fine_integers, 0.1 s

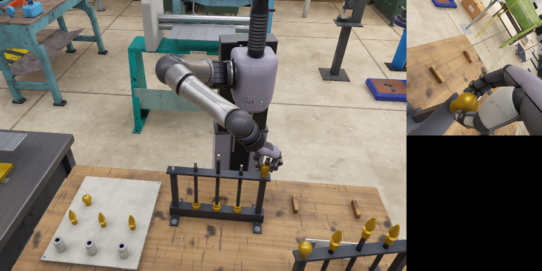R 483 -40 231, -1 -2 -100, -1 100 -2, 23, tips 13 20 104, 20 55 106, 6 56 105, -8 36 47. Base. Camera 1177 -276 906, -79 6 -61, 7 100 0
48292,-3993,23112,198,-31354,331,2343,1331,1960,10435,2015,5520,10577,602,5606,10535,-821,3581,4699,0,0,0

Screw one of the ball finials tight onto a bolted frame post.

48341,-4014,23059,-7858,-30391,10,896,1594,3647,10007,1822,4399,10240,565,4838,10281,-820,3585,4691,3,-7,-3
